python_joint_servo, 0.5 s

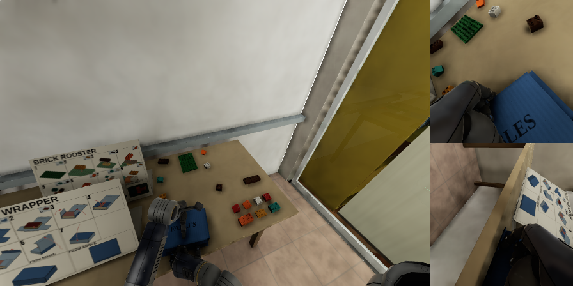R joints -25 -21 -26 104 -5 -24 -70, 307 93 777, 79 12 -60, -14 99 1, 51, tips 18 1 124, 15 91 125, 6 44 75, -10 40 66, -21 39 60. L joints -30 5 14 108 -5 -88 19, 408 102 794, -23 -9 -97, -97 -4 23, 76, tips 15 17 120, 15 -103 125, 6 -44 75, -10 -40 66, -21 -39 60. Torso joints 570. Base. Camera 117 -7 1444, 79 -6 -61, -7 -100 0
right.servo_j([-0.438, -0.359, -0.446, 1.823, -0.085, -0.427, -1.214])
right.gripper.move(0.051)
right.move_thumb(0.018, 0.001, 0.124)
right.move_index(0.015, 0.091, 0.125)
right.move_middle(0.006, 0.044, 0.075)
right.move_ring(-0.010, 0.040, 0.066)
right.move_little(-0.021, 0.039, 0.060)
left.servo_j([-0.518, 0.080, 0.239, 1.876, -0.082, -1.537, 0.338])
left.gripper.move(0.076)
left.move_thumb(0.015, 0.017, 0.120)
left.move_index(0.015, -0.103, 0.125)
left.move_middle(0.006, -0.044, 0.075)
left.move_ring(-0.010, -0.040, 0.066)
left.move_little(-0.021, -0.039, 0.060)
torso.move(0.570)
base.move(0.000, 0.000, 0.000)

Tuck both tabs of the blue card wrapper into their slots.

right.servo_j([-0.440, -0.366, -0.447, 1.834, -0.088, -0.429, -1.216])
right.gripper.move(0.048)
right.move_thumb(0.016, 0.003, 0.125)
right.move_index(0.015, 0.090, 0.126)
left.servo_j([-0.522, 0.066, 0.233, 1.885, -0.086, -1.531, 0.335])
left.gripper.move(0.058)
left.move_thumb(0.015, -0.006, 0.127)
left.move_index(0.016, -0.100, 0.126)
left.move_ring(-0.011, -0.040, 0.066)
left.move_little(-0.021, -0.038, 0.060)
